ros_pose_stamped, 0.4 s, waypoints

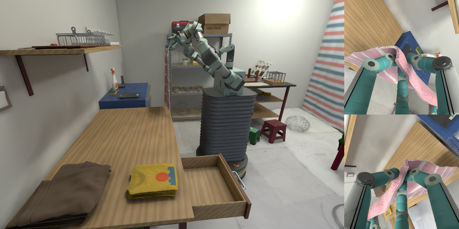R 560 -68 1341, 81 12 -57, -57 -8 -82, 1, tips 0 -12 146, 6 4 144, -5 4 144. L 559 109 1335, 81 -11 -57, 57 -8 82, 1, tips 0 16 144, 5 -1 142, -4 0 140. Base. Camera 666 1478 1379, -8 -92 -39, -100 9 -1
right_pose: {position: {x: 0.5601, y: -0.0682, z: 1.3407}, orientation: {x: -0.672, y: 0.580, z: -0.300, w: 0.350}}
right_gripper: {position: 0.0010}
right_thumb: {thumb_x: 0.0000, thumb_y: -0.0122, thumb_z: 0.1455}
right_index: {index_x: 0.0055, index_y: 0.0040, index_z: 0.1436}
right_middle: {middle_x: -0.0053, middle_y: 0.0038, middle_z: 0.1440}
left_pose: {position: {x: 0.5592, y: 0.1085, z: 1.3346}, orientation: {x: 0.668, y: 0.583, z: 0.305, w: 0.347}}
left_gripper: {position: 0.0010}
left_thumb: {thumb_x: 0.0000, thumb_y: 0.0157, thumb_z: 0.1439}
left_index: {index_x: 0.0053, index_y: -0.0012, index_z: 0.1421}
left_middle: {middle_x: -0.0044, middle_y: 0.0001, middle_z: 0.1403}
base: {forward: 0.0000, left: 0.0000, turn_left: 0.000}

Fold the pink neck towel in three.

right_pose: {position: {x: 0.5602, y: -0.0701, z: 1.3405}, orientation: {x: -0.671, y: 0.580, z: -0.299, w: 0.351}}
right_gripper: {position: 0.0000}
right_thumb: {thumb_x: 0.0000, thumb_y: -0.0030, thumb_z: 0.1410}
right_index: {index_x: -0.0027, index_y: -0.0016, index_z: 0.1382}
right_middle: {middle_x: 0.0039, middle_y: -0.0028, middle_z: 0.1374}
left_pose: {position: {x: 0.5594, y: 0.1066, z: 1.3348}, orientation: {x: 0.669, y: 0.583, z: 0.306, w: 0.346}}
left_gripper: {position: 0.0106}
left_thumb: {thumb_x: 0.0000, thumb_y: -0.0032, thumb_z: 0.1329}
left_index: {index_x: -0.0162, index_y: 0.0093, index_z: 0.1251}
left_middle: {middle_x: 0.0150, middle_y: 0.0088, middle_z: 0.1264}
base: {forward: 0.0027, left: 0.0453, turn_left: 0.000}
